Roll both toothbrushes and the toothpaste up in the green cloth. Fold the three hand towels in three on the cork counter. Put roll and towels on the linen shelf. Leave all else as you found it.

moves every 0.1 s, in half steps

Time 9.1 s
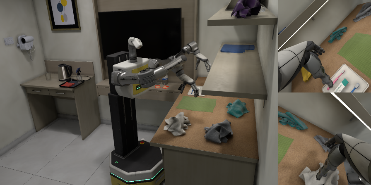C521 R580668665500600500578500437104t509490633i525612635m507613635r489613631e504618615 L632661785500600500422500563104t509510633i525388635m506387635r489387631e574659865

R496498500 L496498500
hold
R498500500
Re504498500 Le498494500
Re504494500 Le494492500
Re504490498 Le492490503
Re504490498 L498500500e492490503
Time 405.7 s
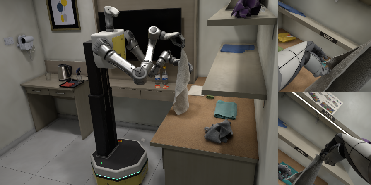C521 R573586689557581485578441479000t518545632i526553635m507549634r489551631e492625653 L584637702523550417404500473030t515473634i524426635m506426635r489425632e518662803

Rt502525488 L498498502
Rt502525488
Rt502525488
Rt502525488
Rt502525488
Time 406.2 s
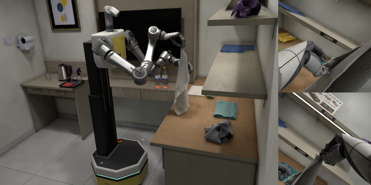C521 R573586689557581485578441479000t518545632i526553635m507549634r489551631e492625653 L584637702523550417404500473030t515473634i524426635m506426635r489425632e518662803

Rt502525488
Rt502525488
Rt502525488
Rt502525488
Rt502525488
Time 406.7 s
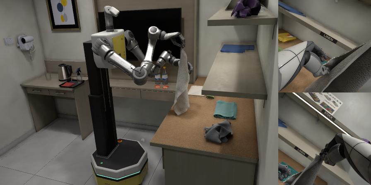C521 R573586689557581485578441479000t518545632i526553635m507549634r489551631e492625653 L584637702523550417404500473030t515473634i524426635m506426635r489425632e518662803

Rt502525488
Rt502525488
Rt502525488
Rt502525488
Rt502525488
Rt502525488
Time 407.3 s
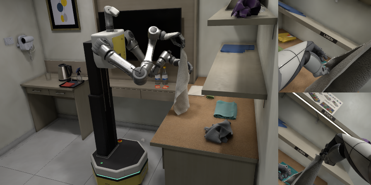C521 R573586689557581485578441479000t518545632i526553635m507549634r489551631e492625653 L584637702523550417404500473030t515473634i524426635m506426635r489425632e518662803

Rt502525488
Rt502525488
Rt502525488
Rt502525488
Rt502525488
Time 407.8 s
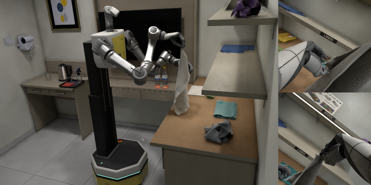C521 R573586689557581485578441479000t518545632i526553635m507549634r489551631e492625653 L584637702523550417404500473030t515473634i524426635m506426635r489425632e518662803

Rt502525488
Rt502525488 Lt500499500i500501500m500502500r500502500
Rt502525488 L500498498t501496500i500504500m500505500r500506500
Rt502525488 L502498494m500505500
Rt502525488 L505498490t501496500i500504500m500505500r500505500
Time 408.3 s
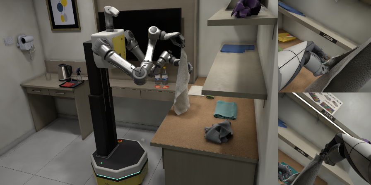C521 R573586689557581485578441479000t518545632i526553635m507549634r489551631e492625653 L584637701523550417404500473022t515469634i524430635m506431635r489431632e518662803

Rt502525488 L507498487t500497500i500504500
Rt502525488 L505496490t500497500
Rt502525488 L503496492t500499500i500501500m500501500r500503500
Rt502525488 Lt500493498i500504499m500503499r500506500
Rt502525488 L500498500t500499500i500501500m500500499r500500499
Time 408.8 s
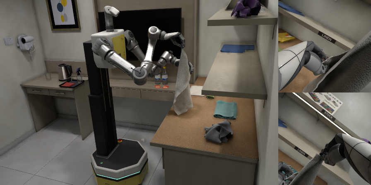C521 R573586689557581485578441479000t518545632i526553635m507549634r489551631e492625653 L586637698523550417404500473012t516463633i524435635m506435635r489437632e519661801

Rt502525488 Lt500498500i500501500m500501500r500501500
Rt502525488 Lt500496499i500502499m500501500r500503500
Rt502525488 Lt500492498i500504499m500503500
Rt502525488 Lt500495498
Rt502525488 Lt499499500i500501500r500502500
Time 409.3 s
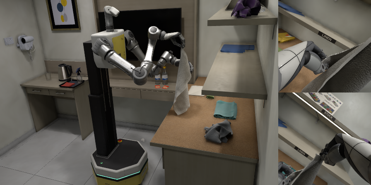C521 R573586689557581485578441479000t518545632i526553635m507549634r489551631e492625653 L586637698523550417404500473003t517458632i525438634m506438635r489439631e519661801

Rt502525488 Lt499498500i500502500m500501500
Rt502525488 Lt500488496i499507498m500504498
Rt502525488 Lt502477490i498513495m500508497r500501500
Rt502525488 Lt502476489i498514494m500508497r500502500
Rt502525488 Lt502477489i498515494
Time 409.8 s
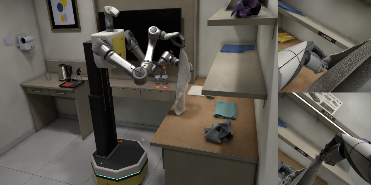C521 R573586689557581485578441479000t518545632i526553635m507549634r489551631e492625653 L586637698523550417404500473000t518455632i525439634m507442633r489441632e519661801

Rt502525488 Lt502477489m499506498r500502500
Rt502525488 Lt502477489i497516494r500502500
Rt502525488 Lt502476489
Rt502525488 Lt502476488i497517493m500507497
Rt502525488 Lt502475488r500501500
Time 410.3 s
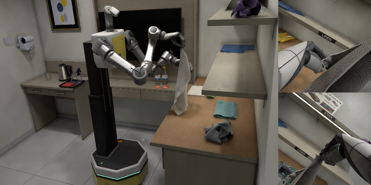C521 R573586689557581485578441479000t518545632i526553635m507549634r489551631e492625653 L586637698523550417404500473000t518454632i525440635m506443634r489444631e519661801

Rt502525488 Lt502475488
Rt502525488 Lt502475488r500501500
Rt502525488 Lt502475488m500507497r500501500
Rt502525488 Lt502475488i496518493
Rt502525488 Lt502475488
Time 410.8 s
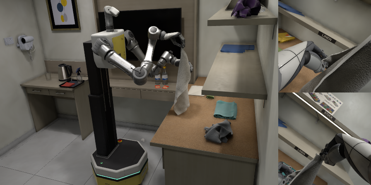C521 R573586689557581485578441479000t518545632i526553635m507549634r489551631e492625653 L586637698523550417404500473000t518454632i527440635m507443634r489445632e519661801

Rt502525488 Lt503475488m499508497r500501500
Rt502525488 Lt503474487
Rt502525488 Lt503474487i495518492
Rt502525488 Lt503474487m500508496r500501500
Rt502525488 Lt503474487
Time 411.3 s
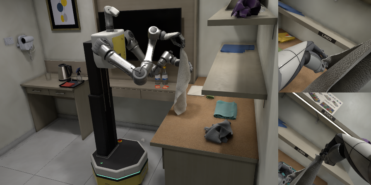C521 R573586689557581485578441479000t518545632i526553635m507549634r489551631e492625653 L586637698523550417404500473000t518454632i528441635m506444634r489447632e519661801

Rt502525488 Lt503474487
Rt502525488 Lt503474487
Rt502525488 Lt503474487
Rt502525488 Lt503474487
Rt502525488 Lt503474487
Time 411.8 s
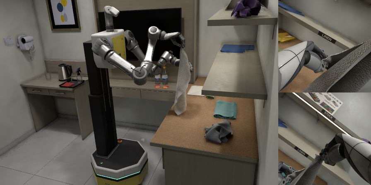C521 R573586689557581485578441479000t518545632i526553635m507549634r489551631e492625653 L586637698523550417404500473000t518454632i528441635m507444634r489447632e519661801

Rt502525488 Lt503474487
Rt502525488 Lt503474487
Rt502525488 Lt503474487
Rt502525488 Lt503474487
Rt502525488 Lt503474487
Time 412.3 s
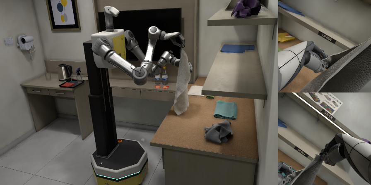C521 R573586689557581485578441479000t518545632i526553635m507549634r489551631e492625653 L586637698523550417404500473000t518454632i528441635m507444634r489447632e519661801

Rt502525488 Lt503474487
Rt502525488 Lt503474487
Rt502525488 Lt503474487
Rt502525488 Lt503474487
Rt502525488 Lt503474487
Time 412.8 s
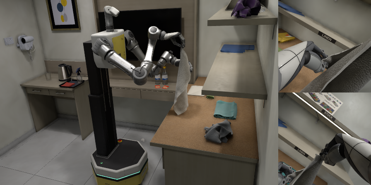C521 R573586689557581485578441479000t518545632i526553635m507549634r489551631e492625653 L586637698523550417404500473000t518454632i528441635m507444634r489447632e519661801

Rt502525488 Lt503474487
Rt502525488 Lt503474487
Rt502525488 Lt503474487
Rt502525488 Lt503474487
Rt502525488 Lt503474487
